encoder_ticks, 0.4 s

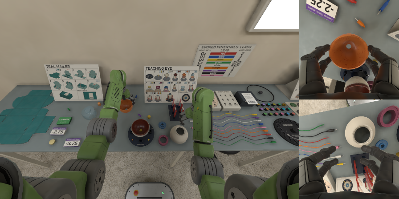R joints 7 -13 58 71 113 156 23, 478 -248 125, 0 0 -100, 13 99 0, 59, tips 18 -39 140, 18 37 139, -18 37 139, -18 -37 139. L joints -2 25 41 35 136 125 -109, 631 177 115, 1 0 -100, 39 -92 0, 92, tips 19 53 147, 18 -55 147, -18 -55 147, -18 53 147. Torso joints 808. Base. Head 0 50. Camera 113 0 790, 64 0 -77, 0 -100 0
2132,1902,2707,2853,3333,3825,2306,59,18,-39,140,18,37,139,-18,37,139,-18,-37,139,2023,2329,2518,2443,3600,3467,810,92,19,53,147,18,-55,147,-18,-55,147,-18,53,147,808,0,0,2048,2049,2617

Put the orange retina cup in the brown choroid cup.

2132,1903,2706,2853,3334,3824,2307,47,18,-34,137,18,29,133,-18,29,133,-18,-29,133,1967,2136,2785,2485,3449,3685,716,77,19,45,148,18,-41,148,-18,-42,148,-18,38,147,808,0,0,2048,2047,2617
